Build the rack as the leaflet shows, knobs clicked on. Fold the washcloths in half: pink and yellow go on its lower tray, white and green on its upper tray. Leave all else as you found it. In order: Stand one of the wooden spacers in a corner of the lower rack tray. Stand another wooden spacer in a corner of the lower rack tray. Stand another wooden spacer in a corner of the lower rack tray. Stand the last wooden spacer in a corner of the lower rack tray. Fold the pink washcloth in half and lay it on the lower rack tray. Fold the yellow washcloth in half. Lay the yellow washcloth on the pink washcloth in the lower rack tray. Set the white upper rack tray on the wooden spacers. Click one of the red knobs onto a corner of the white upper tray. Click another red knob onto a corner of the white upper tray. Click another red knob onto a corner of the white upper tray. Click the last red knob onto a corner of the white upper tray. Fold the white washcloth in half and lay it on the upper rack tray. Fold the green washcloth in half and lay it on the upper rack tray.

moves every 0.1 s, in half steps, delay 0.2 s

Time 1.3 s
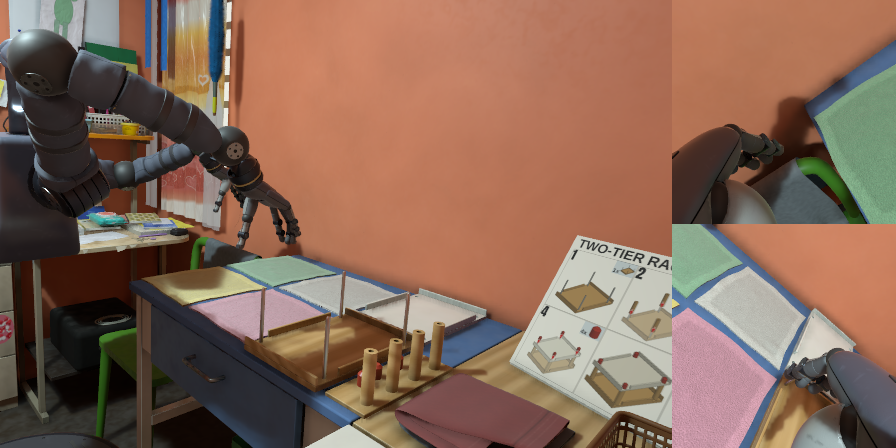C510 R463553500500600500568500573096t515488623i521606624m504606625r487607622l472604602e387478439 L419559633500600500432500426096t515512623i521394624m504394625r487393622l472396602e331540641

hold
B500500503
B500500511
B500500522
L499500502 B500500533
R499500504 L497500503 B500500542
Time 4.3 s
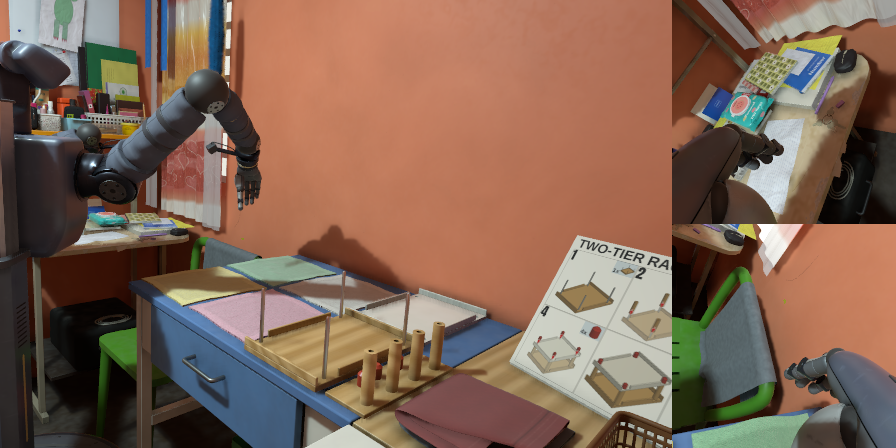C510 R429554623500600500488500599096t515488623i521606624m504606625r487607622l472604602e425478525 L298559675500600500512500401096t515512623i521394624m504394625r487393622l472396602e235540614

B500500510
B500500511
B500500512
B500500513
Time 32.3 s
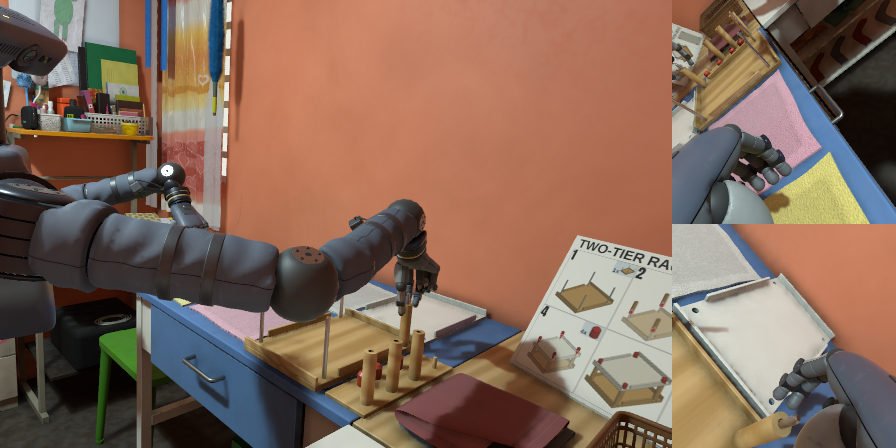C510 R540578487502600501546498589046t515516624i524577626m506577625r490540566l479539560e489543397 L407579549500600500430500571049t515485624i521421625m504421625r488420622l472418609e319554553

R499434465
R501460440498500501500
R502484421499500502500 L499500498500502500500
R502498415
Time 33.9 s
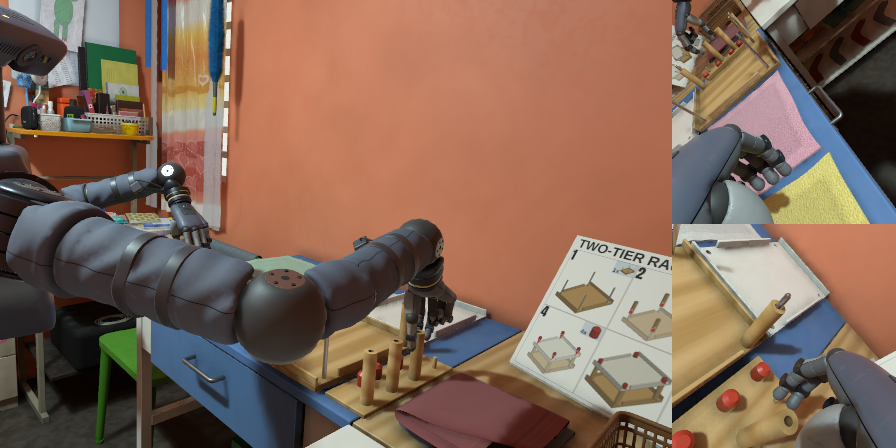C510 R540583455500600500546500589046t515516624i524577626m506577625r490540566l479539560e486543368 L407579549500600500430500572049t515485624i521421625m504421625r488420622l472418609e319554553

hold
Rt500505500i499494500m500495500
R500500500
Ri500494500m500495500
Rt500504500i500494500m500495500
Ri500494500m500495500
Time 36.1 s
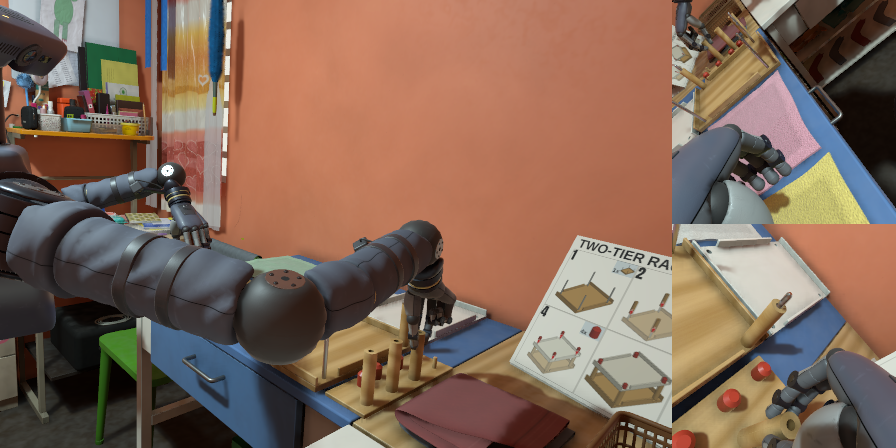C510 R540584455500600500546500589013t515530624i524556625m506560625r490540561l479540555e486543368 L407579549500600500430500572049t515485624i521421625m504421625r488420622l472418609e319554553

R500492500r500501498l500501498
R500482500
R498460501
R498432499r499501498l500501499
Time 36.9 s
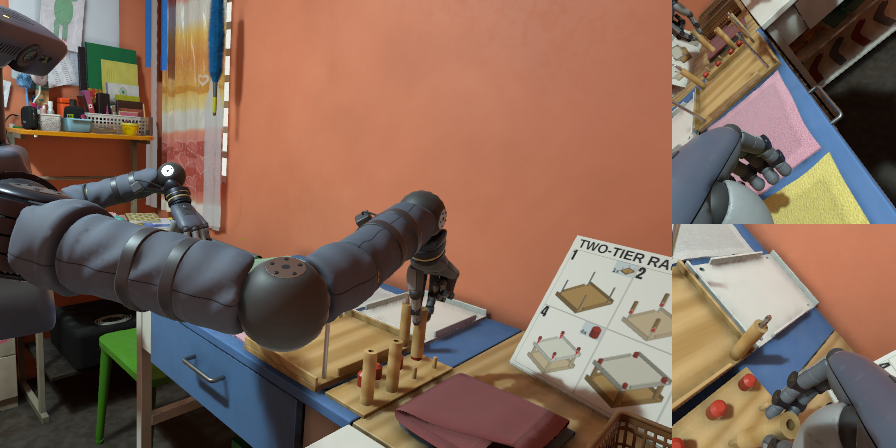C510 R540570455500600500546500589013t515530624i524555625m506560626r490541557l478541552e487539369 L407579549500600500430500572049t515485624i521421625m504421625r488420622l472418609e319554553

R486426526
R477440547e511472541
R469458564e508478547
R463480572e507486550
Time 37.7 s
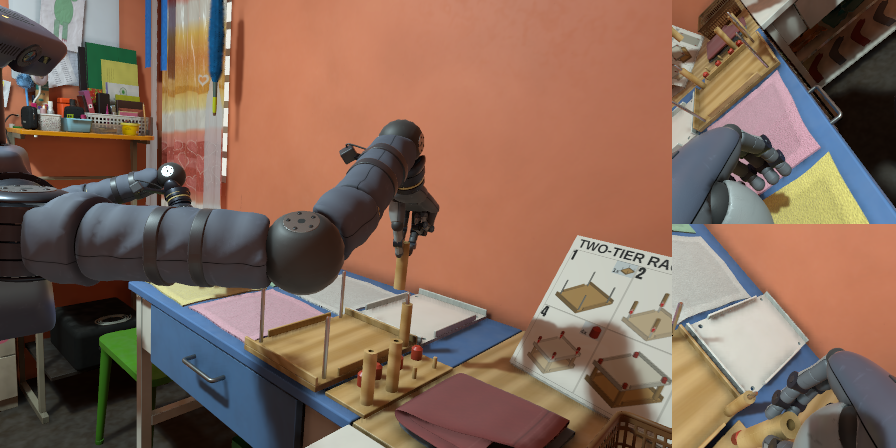C510 R531546473500600500546500589013t515530624i524555625m506560626r490543556l478541551e490530385 L407579549500600500430500572049t515485624i521421625m504421625r488420622l472418609e319554553

R460500577
R461500579
R463500578
R460500577
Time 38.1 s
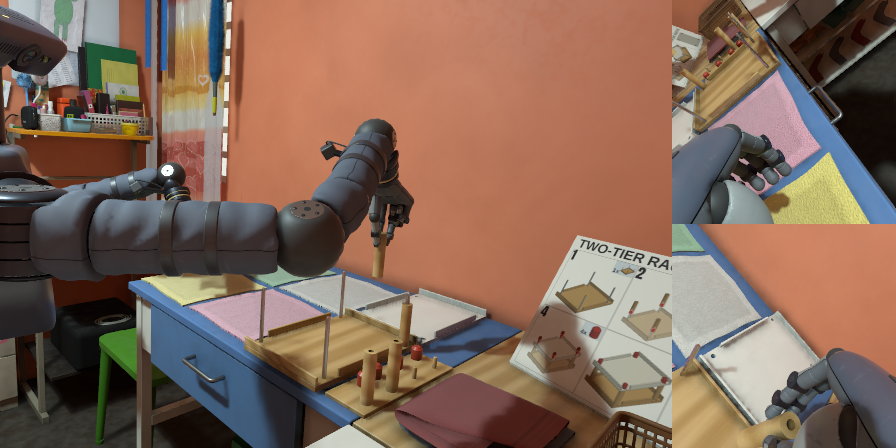C510 R522546490500600500546500589013t515530624i524555625m506560626r490543556l478541551e490528398 L407579549500600500430500572049t515485624i521421625m504421625r488420622l472418609e319554553

R460500577
R460498577e481486563
R464506567e482490556
R472518553e484504543
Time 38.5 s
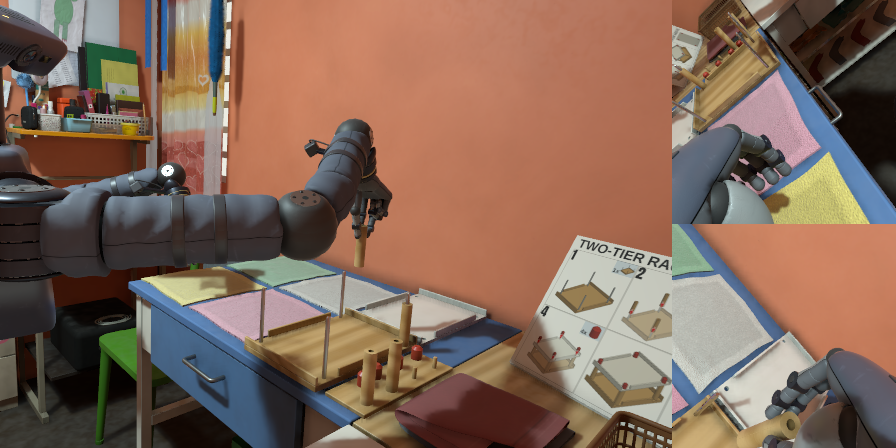C510 R514546507500600500546500589013t515530624i524555625m506560626r490543556l478541551e487527413 L407579549500600500430500572049t515485624i521421625m504421625r488420622l472418609e319554553

R484526533i498493497e492508523
R493526514
R499518502
hold
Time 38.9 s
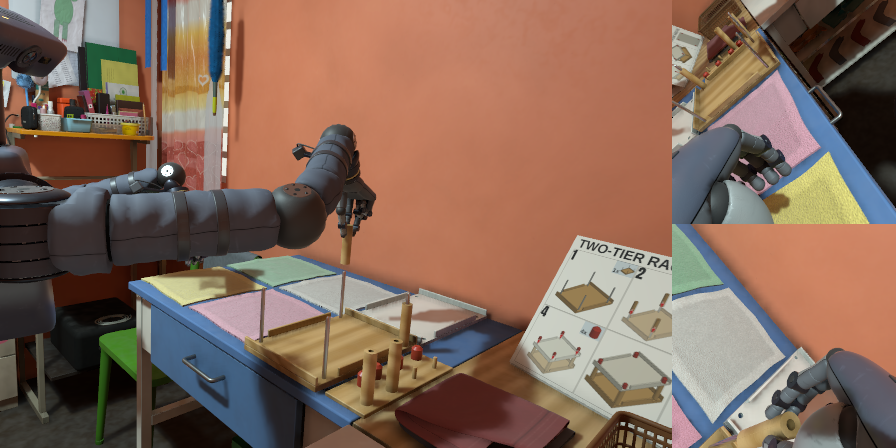C510 R507549520500600499546500589013t515530624i524555625m506560626r490543556l478541551e484526423 L407579549500600500430500572049t515485624i521421625m504421625r488420622l472418609e319554553

hold
hold
R500500500
R501504504498500499500
R500508506495500497500
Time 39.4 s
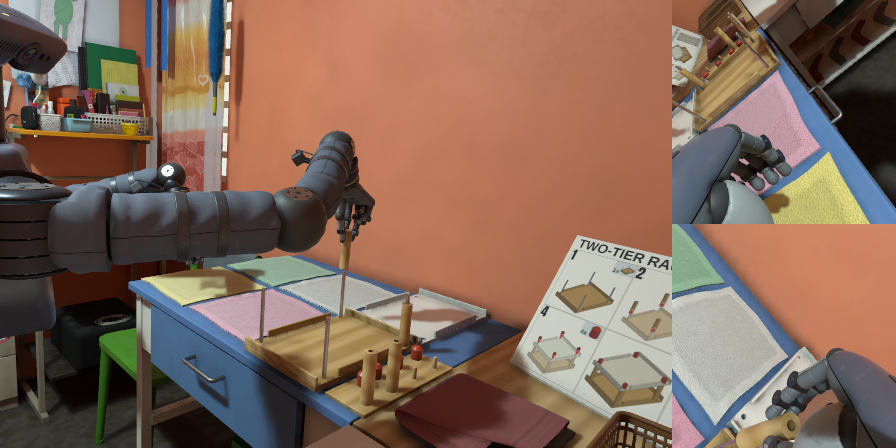C510 R507552520500600500546500589013t515530624i524555625m506560626r490543556l478541551e484528423 L407579549500600500430500572049t515485624i521421625m504421625r488420622l472418609e319553553

R499508504
R500510500
R499512498
R499512498
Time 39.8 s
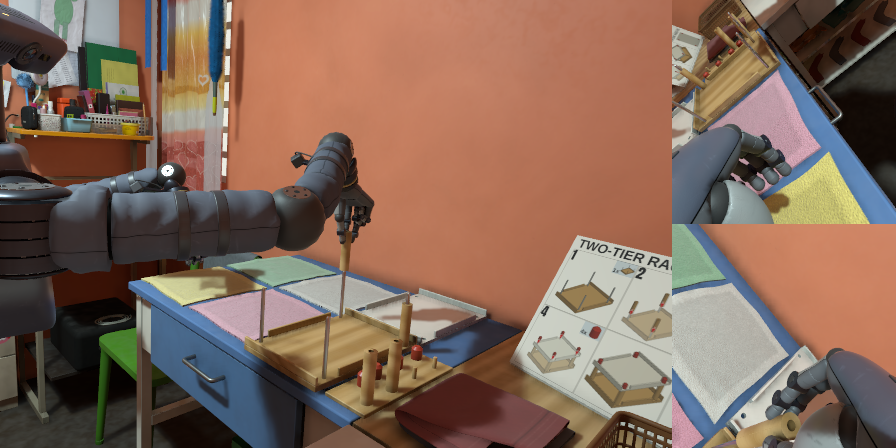C510 R507553521502600498546501589013t515530624i524555625m506560626r490543556l478541551e484527424 L407579549500600500430500572049t515485624i521421625m504421625r488420622l472418609e319553553

R500512500
R500510500
R500510500
R500512500
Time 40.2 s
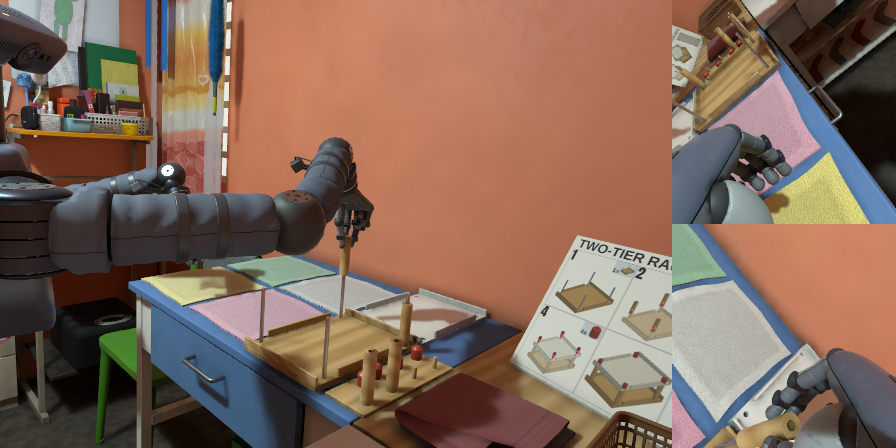C510 R507556521502600498546501589013t515530624i524555625m506560626r490543556l478541551e484529424 L407579549500600500430500572049t515485624i521421625m504421625r488420622l472418609e319553553

R499512498
R499508498
R500502500
hold
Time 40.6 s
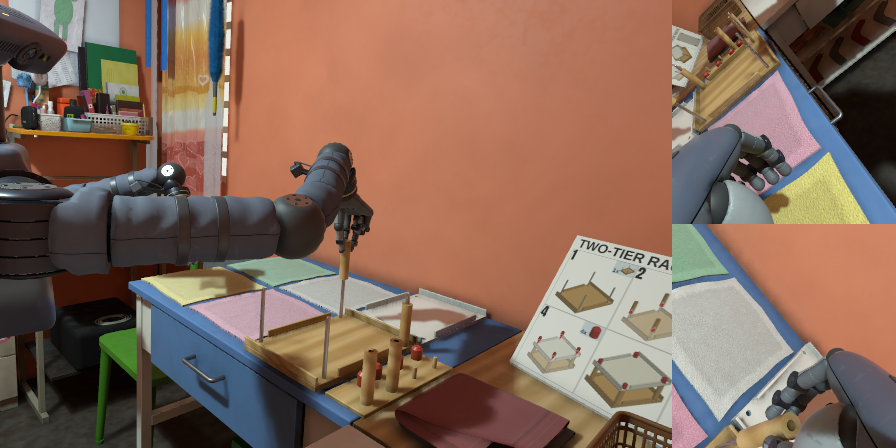C510 R507558521502600498546501589013t515530624i524555625m506560626r490543556l478541551e484530423 L407579549500600500430500572049t515485624i521421625m504421625r488420622l472418609e319553553

hold
R500514500
R500530500
R500546500
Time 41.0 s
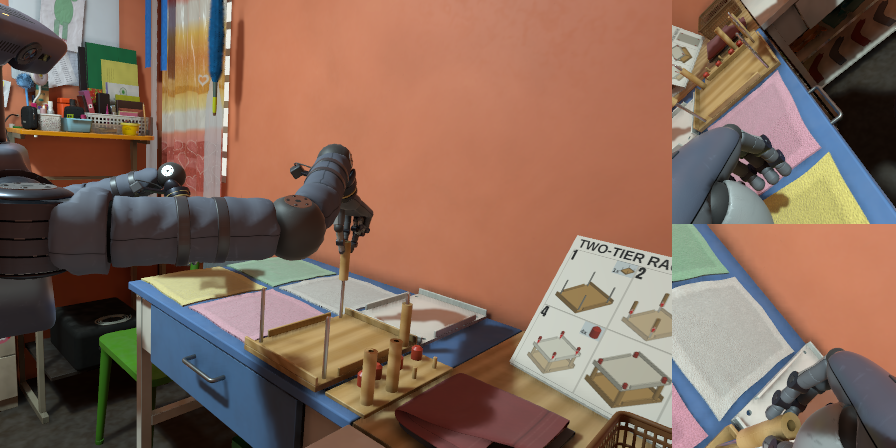C510 R507559521502600498546501589013t515530624i524555625m506560626r490543556l478541551e484531423 L407579549500600500430500572049t515485624i521421625m504421625r488420622l472418609e319553553

R500556500
R499564498
R499562498t502513496m500492496
R500552500
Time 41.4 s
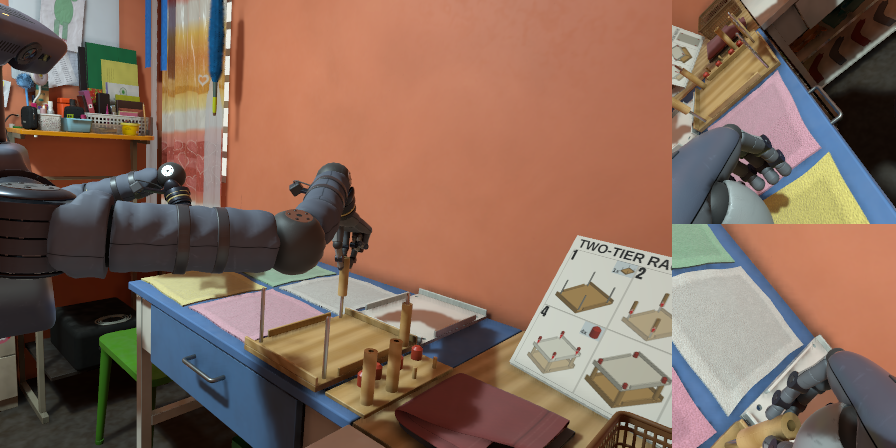C510 R507570521502600498547501589013t515530624i524555625m506560626r490543556l478541551e484536422 L407579549500600500430500572049t515485624i521421625m504421625r488420622l472418609e319553553

R500540500e500514494
R500528500
R500516500
hold
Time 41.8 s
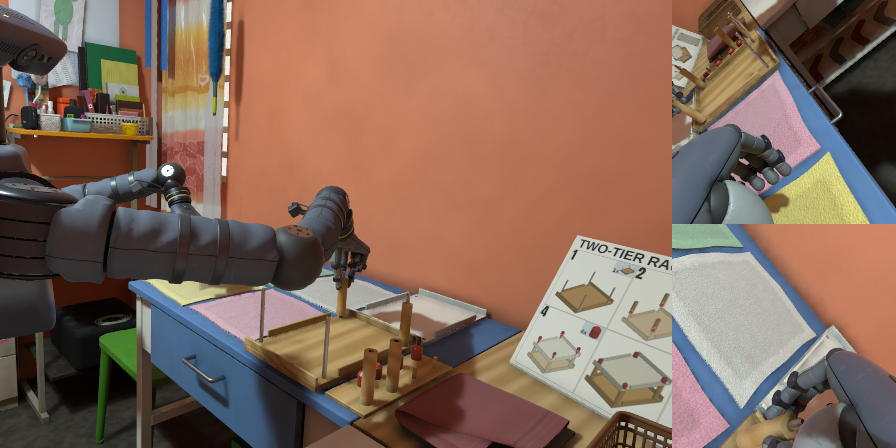C510 R507581521502600498546501589013t515529624i524555625m506559625r490543556l478541551e484541421 L407579549500600500430500572049t515485624i521421625m504421625r488420622l472418609e319554553

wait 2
Rt501507499i499497499m500496499
Rt500499500i500499500m500499500
Rt500499500i500502500m500501500
Rt500498500i500503500m500503500
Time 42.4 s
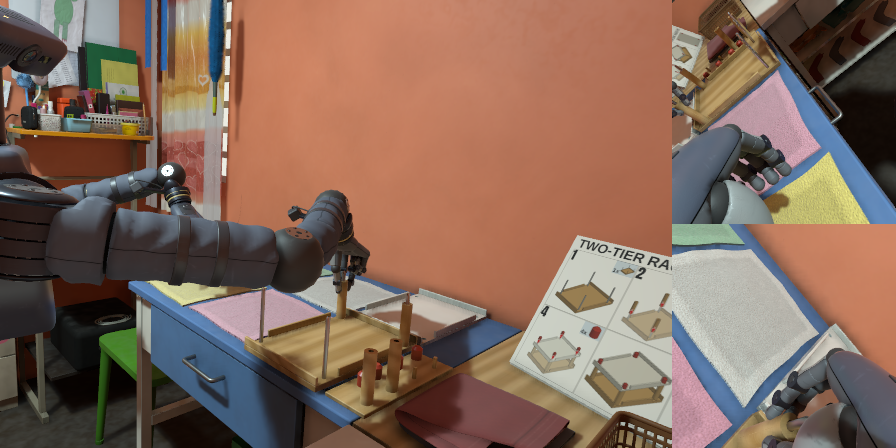C510 R507582521502600498546501589013t515529624i524555625m506560625r490543556l478541551e484542421 L407579549500600500430500572049t515485624i521421625m504421625r488420622l472418609e319554553

Rt500497500i500504500m500504500
Rt500492500i500512500m500510500r500499502l500499501
Rt500487500i500519500m500515500r500496503l501497503
Rt500491500r500499505l501498505
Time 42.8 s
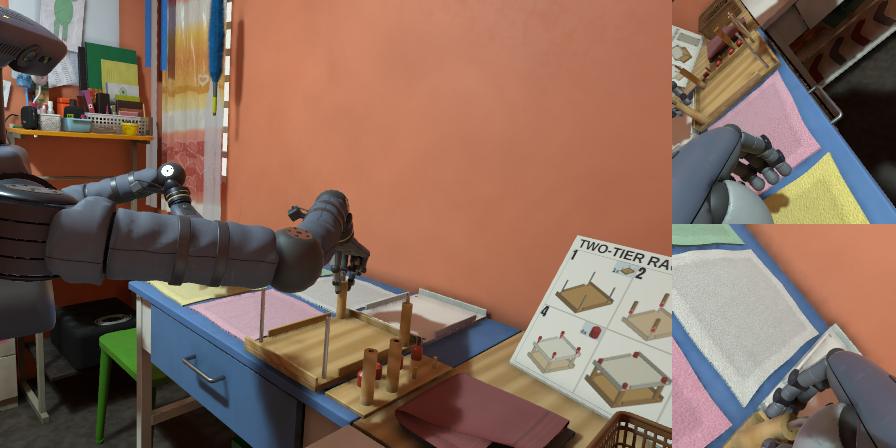C510 R507582521502600498546501589019t515526624i524558625m506563626r490543556l478541551e484542421 L407579549500600500430500572049t515485624i521421625m504421625r488420622l472418609e319554553

Rt500496500r500499504
Rr500501505
Rr500499505l500501503
Rl500500504
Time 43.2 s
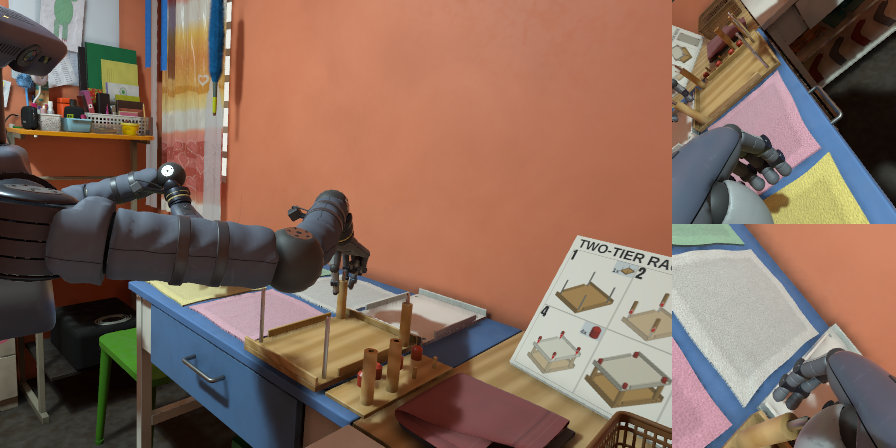C510 R507582521502600498546501589045t515516624i524576625m507577626r490541560l479539555e484542421 L407579549500600500430500572049t515485624i521421625m504421625r488420622l472418609e319554553

Rr500500502l500500502
Rr500500501l500500501
Rl501500501
hold
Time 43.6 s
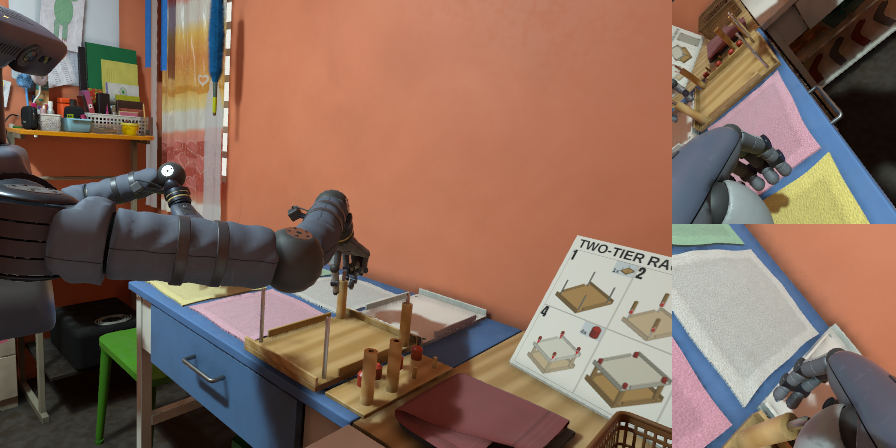C510 R507582521502600498546501589046t515516624i524577625m507578626r490540566l479539559e484542421 L407579549500600500430500572049t515485624i521421625m504421625r488420622l472418609e319554553

hold
R500488500
R500470500
R500440500
R501418496
R506420476
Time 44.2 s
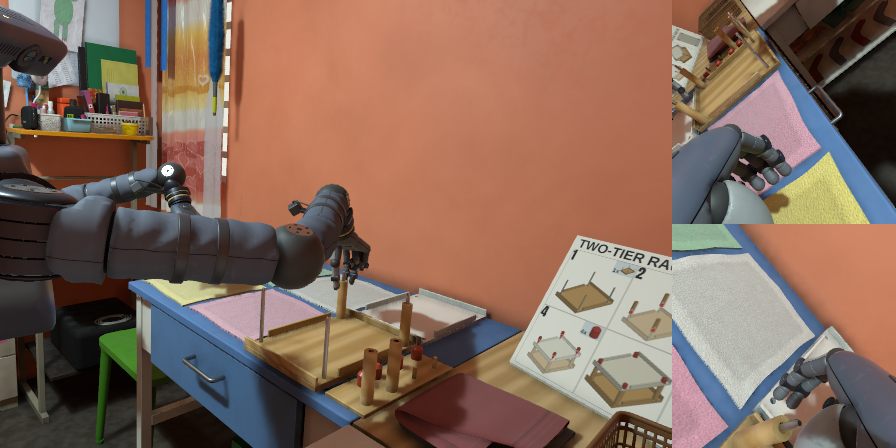C510 R507578521502600498546501589046t515516624i524577625m507578626r490540566l479539560e484541421 L407579549500600500430500572049t515485624i521421625m504421625r488420622l472418609e319554553

R512436451
R521464428e521486437
R523488415e521498422
R526500410501500502500e517508415
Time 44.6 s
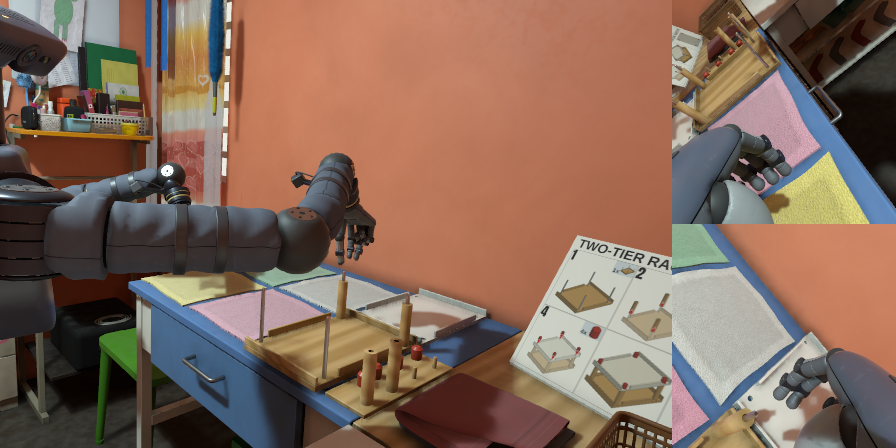C510 R509562514502600498546501589046t515516624i524577625m507578626r490540566l479539560e486534418 L407579549500600500430500572049t515485624i521421625m504421625r488420622l472418609e319554553

R524502411e512506412
R524500411
R524498411
R524500411501500502500
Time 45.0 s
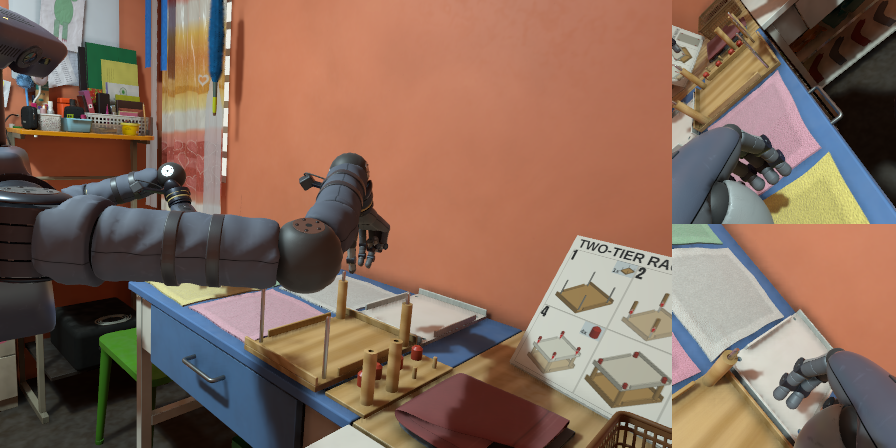C510 R515562494501600498547501588046t515516624i524577625m507578626r490540566l479539560e490534399 L407579549500600500430500572049t515485624i521421625m504421625r488420622l472418609e319554553

R526500409
R526500409
R524500411501500502500
R524500411
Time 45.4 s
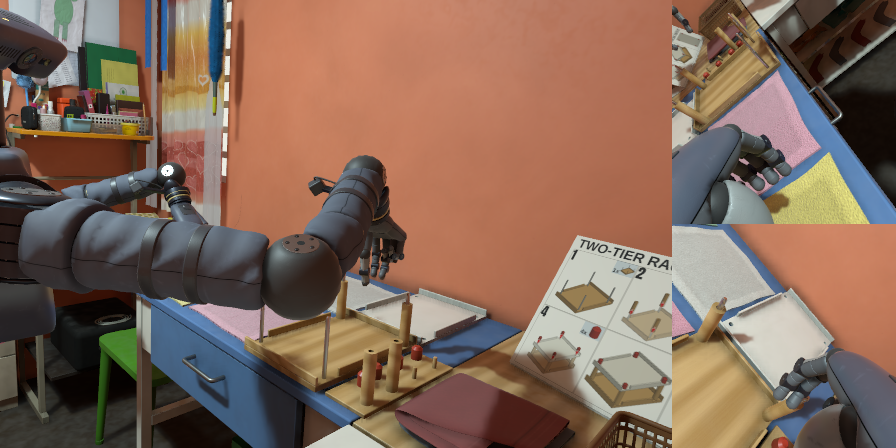C510 R520561474501600499547500588046t515516624i524577625m507578626r490540566l479539560e490536381 L407579549500600500430500572049t515485624i521421625m504421625r488420622l472418609e319554554

R526500410e479490429
R525506413 Le496494499
R522518420
R514548445
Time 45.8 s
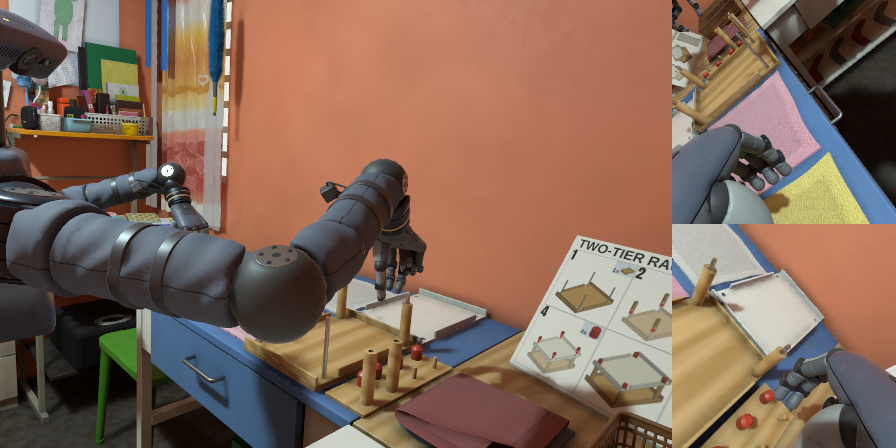C510 R526562454500600499547500588046t515516624i524577625m507578626r490540566l479539560e486536364 L407579549500600500430500572049t515485624i521421625m504421625r488420622l472418609e319554554

R509576471
R504580491
R501570498502500499500
R500550500502500499500
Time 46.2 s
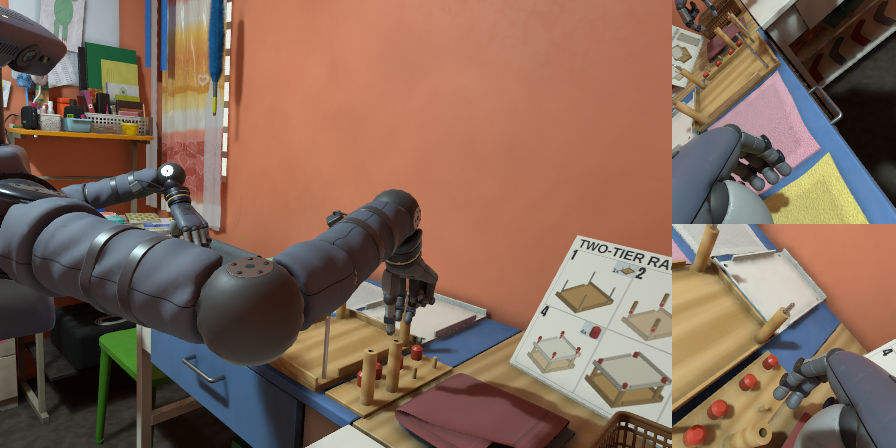C510 R529574443500600499546501589046t515516624i524577625m507578626r490540566l479539560e481536353 L407579549500600500430500572049t515485624i521421625m504421625r488420622l472418609e319554553

R500530500
hold
R498504501
R498500501
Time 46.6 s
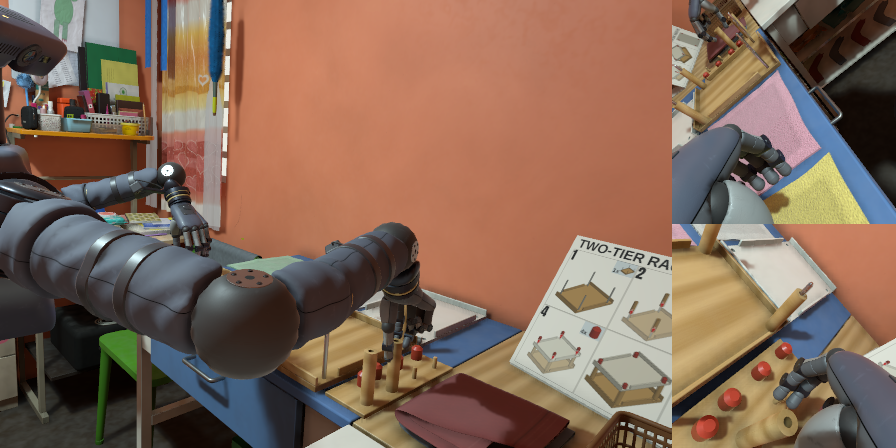C510 R529583443500600500546500589046t515516624i524577625m507578626r490540566l479539560e480539352 L407579549500600500430500572049t515485624i521421625m504421625r488420622l472418609e319554553

hold
Rt500504500i500496500m500495500
Rt500505500i500495500m500494500
Rt500505500m500494500
Rt500504500i500496500m500494500
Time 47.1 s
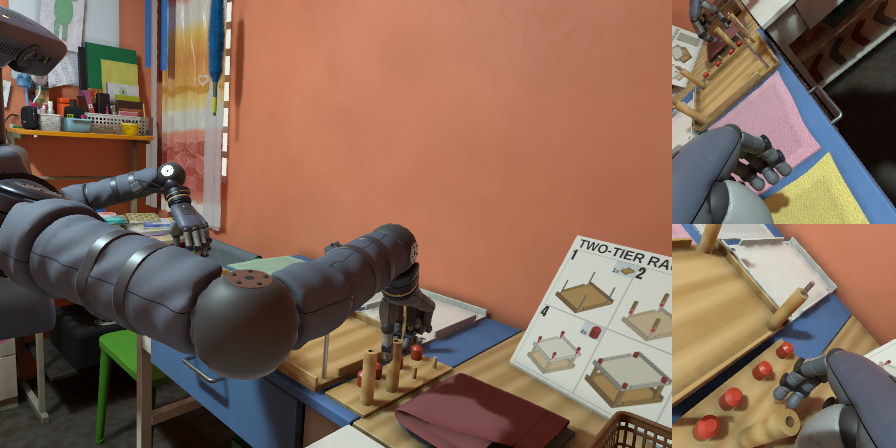C510 R529584443500600500546500589045t515517624i524576625m507577626r490540566l479539560e480539352 L407579549500600500430500572049t515485624i521421625m504421625r488420622l472418609e319554553

Rt500504500i500496500m500494500
Rt500504500i500496500m500494500
Rt500504500i500496500m500494500
Rt500504500i500496500m500494500
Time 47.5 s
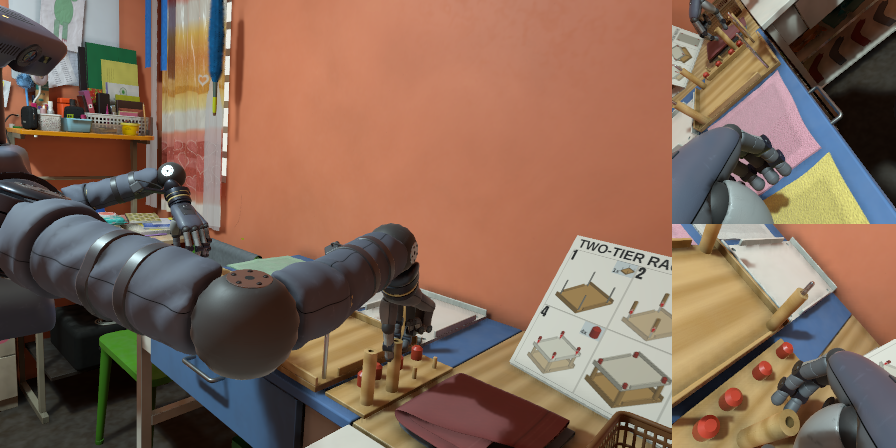C510 R529584443500600500546500589032t515522624i524570625m506568626r490540566l479539560e480539352 L407579549500600500430500572049t515485624i521421625m504421625r488420622l472418609e319554553

Rt500504500i500496500m500494499
Rt500505500i500496500m500494499
Rt500505500i500496500m500494500
Rt499500500i500496500m499500500
